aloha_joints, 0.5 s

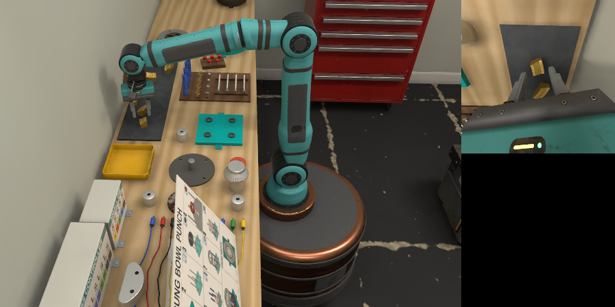R joints -19 -2 105 0 77 79, 603 187 67, 0 -1 -100, 86 50 0, 42. Camera -95 1352 1061, 22 -71 -67, -95 -30 1
[-0.335, -0.031, 1.836, -0.007, 1.335, 1.381, 0.38]

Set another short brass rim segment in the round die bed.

[-0.335, -0.029, 1.853, -0.004, 1.313, 1.380, 0.38]
